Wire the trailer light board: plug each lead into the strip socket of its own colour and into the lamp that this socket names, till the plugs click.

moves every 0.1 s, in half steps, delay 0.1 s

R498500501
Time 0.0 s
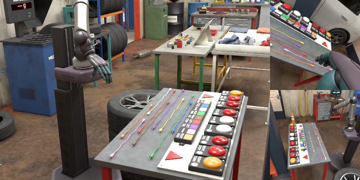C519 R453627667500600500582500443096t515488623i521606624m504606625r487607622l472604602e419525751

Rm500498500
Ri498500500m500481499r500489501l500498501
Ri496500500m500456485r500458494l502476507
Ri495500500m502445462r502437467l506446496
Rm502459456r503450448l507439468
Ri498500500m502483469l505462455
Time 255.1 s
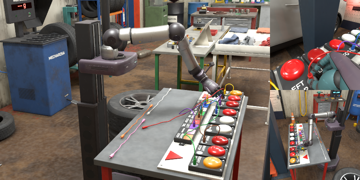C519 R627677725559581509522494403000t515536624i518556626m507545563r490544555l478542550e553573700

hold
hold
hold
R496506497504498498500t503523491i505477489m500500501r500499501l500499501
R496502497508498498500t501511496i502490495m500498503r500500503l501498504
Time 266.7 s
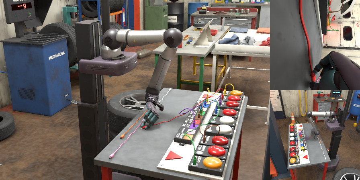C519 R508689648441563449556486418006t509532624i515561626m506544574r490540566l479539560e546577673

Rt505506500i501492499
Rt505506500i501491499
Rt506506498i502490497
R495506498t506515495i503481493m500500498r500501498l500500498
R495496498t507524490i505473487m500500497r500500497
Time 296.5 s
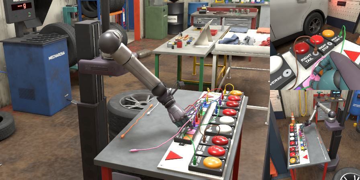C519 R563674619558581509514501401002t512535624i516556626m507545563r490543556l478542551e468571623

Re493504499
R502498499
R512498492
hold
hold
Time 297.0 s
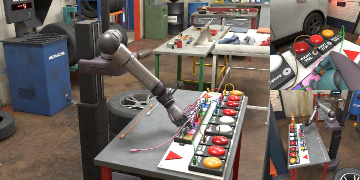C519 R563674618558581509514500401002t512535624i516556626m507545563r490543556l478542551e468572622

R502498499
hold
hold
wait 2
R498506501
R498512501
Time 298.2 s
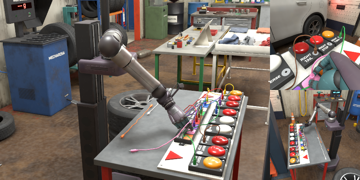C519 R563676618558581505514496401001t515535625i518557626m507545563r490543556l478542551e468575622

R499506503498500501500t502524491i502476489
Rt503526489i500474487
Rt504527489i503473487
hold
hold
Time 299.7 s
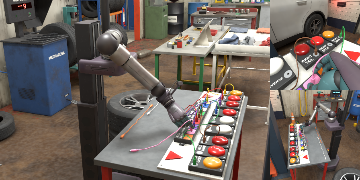C519 R563673618561579509514500401014t515527624i515566625m507544568r490540561l478540555e466572622

R498496501500500500500m500500505r500500502l501499504
Rt500501501m500500502r500500502
Ri499499500m500500502r500500502
Rr500500502
Rt500506500i500495500r500500502l500500501
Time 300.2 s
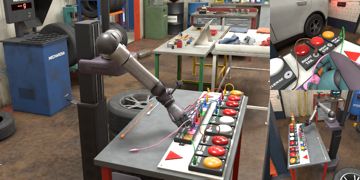C519 R563672618561579509514500401012t515528625i515566625m506543573r490540564l479539559e466572622

R497498499r500500502
R496498497t500506500i501495500
Rt500505500i500495500
Rt500505500i500495500
Rt500506500i500495500
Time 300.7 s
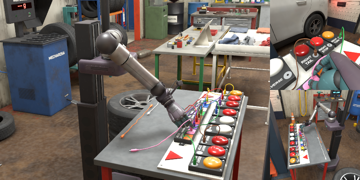C519 R563672617561579509514500401001t515535625i516559626m506543574r490540566l479539560e465572622

Rt500500499i501494500
Rt500505498i501495498
R497500504t501511496i502490496m500500498r500500498l500501498
R499502507t501512497i502491496m500500497r500500497l501500497
R498504510497500499500t501513496i502490496m500500497l501500497
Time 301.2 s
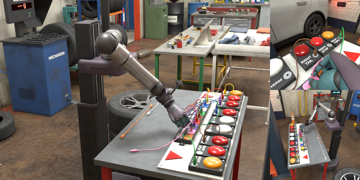C519 R563672618561579509514500401000t516538624i517556625m506544572r490540564l479539558e465572622

R500506509t501513496i502488496m500500497r500500497l501500497
R499510507496500500500t500513495i501487495m500500497r500500497
R499514507496500500500t501514495i502486495m500500497l500500498e496526497
R498516505496500500500t501515495m500500497r500500497l500500498e496526497
R498520505496500500500
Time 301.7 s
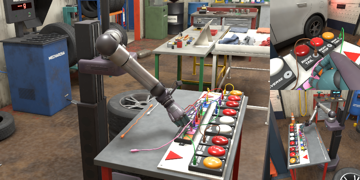C519 R563673618561579506514497401000t517539624i517556625m506544568r490540560l479539555e465574622

R498522505496500500500t499512496i501488496m500500497r500501497l500501498
R498524505496500500500t498507498i499492498m500501498r500501499
R499524507m500501500r500502500l500501500
R500520504498500501500
R500518504i501492497m500500502r500500502l500500501
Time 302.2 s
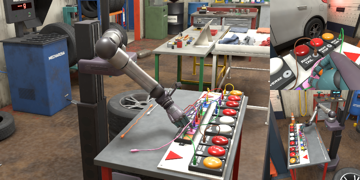C519 R563674618562578504514494401000t518538625i516556626m506545566r490542558l479540553e465577622

hold
hold
hold
hold
R499504503504500503500t498506498i500494498m500500501l500500501
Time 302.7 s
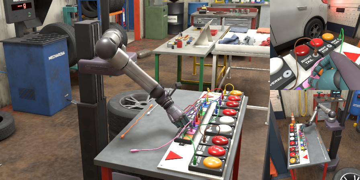C519 R563674618562578504514493401000t518538625i517556625m506544567r490541560l478540554e465577622

R498494501508500503500t499502499i500498499m500500501l500500501
R500492500511500503500t500499500i500501500m500500499l500500499
R498494501511500503500t500497500i500503500m500500499l500500499
R498494501507500501500t501495500i500505500
R496494502t499490500i499510500m500499503r500500502l500500502
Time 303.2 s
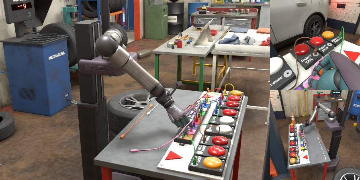C519 R563674618561579508514499401002t518535625i516559625m506545567r490541560l478540554e465574622

R482484500t498493500i499507500m500498504r500500503l500500503
R465470498m500499504r499500503
R443446493m500499503
R426430491t499500500m500500502r500500502l500500502
R412426491m500500502e412420529
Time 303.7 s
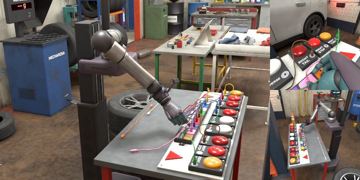C519 R556667617561579508514500401012t516528625i516566625m506543572r490541564l478540557e458566624

R406432492m500501502r500500502e404426536
R410448495r500499501l501500501e411442537
R422462497r500499501e421458534
R448480500e447476523
R473490500l500499501e471488513
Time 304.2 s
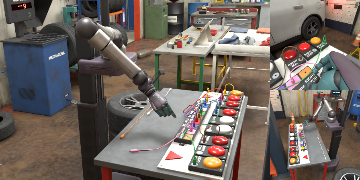C519 R539656616561579508514500401012t515528625i516566625m506543574r490540566l479540559e441555630

Re491496505
hold
hold
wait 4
R489500497498500510500
R480498492496502518500
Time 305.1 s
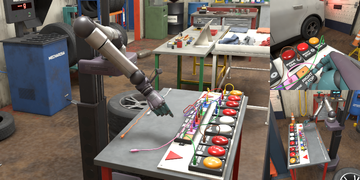C519 R538656616561579509514500401012t515528625i516566625m506543574r490540566l478539560e440554631

R469500487493502530500
R464500482490502539500
R458502479490502546500
R455504474489504548500e603418530
R451508469490504550500e603432530
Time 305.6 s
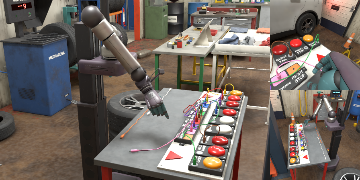C519 R531657612542591504513498401012t515528625i516566625m506543574r490540566l478539560e456538635

R449510466490504550500
R446512465488504551500
R445516463487502549500
R445520463487502549500
R444524461490502550500
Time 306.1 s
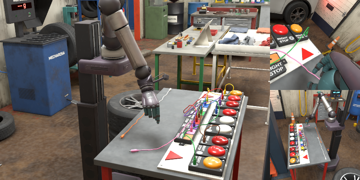C519 R519660605509600495512494401012t515528625i516566625m506543574r490540566l478539560e475530640

R446526460490504550500e581516504
R447528462488504551500e575528498
R450532463487504549500
R451534465487504549500
R454536467488502551500
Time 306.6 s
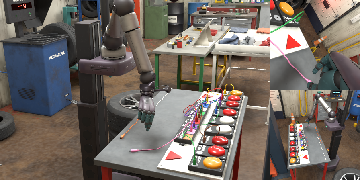C519 R508666596475596488512491401012t515528625i516566625m506543574r490540566l478539560e490536639

R458536470490502550500
R464538473490502550500
R468538476489504548500
R474540480487504549500
R480540483486504548500
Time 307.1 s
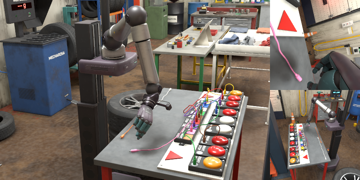C519 R499673590444581482514488402012t515528625i516566625m506543574r490540566l478539560e504549637

R487536491490502541500
R491532496493502530500
R495520498496500518500
hold
hold
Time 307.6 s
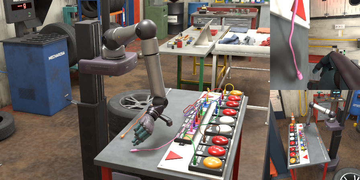C519 R496679588426564479516486402012t515528625i516566625m506543574r490540566l478539560e512562637

hold
hold
R499514503500502500500
R498530501500504500500
R498542501500506500500
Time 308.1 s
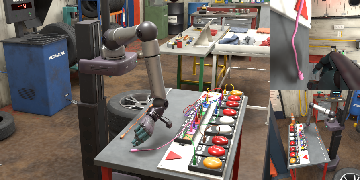C519 R496681588426564479515486402012t515528625i516566625m506543574r490540566l478539560e512564637

R500544500
R498536501e501538493
R498526501e496526493
R498514501
hold
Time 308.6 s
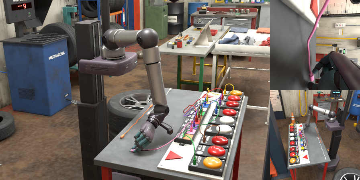C519 R496688587425564481513486402012t513528624i516566625m506543574r490540566l478539560e512571636

hold
Rt504499500
R496502502
Rt505499500
R496506502t504504500i500495500
R496512502t503504500
R496514502i500495500
Rt504504501i500495500
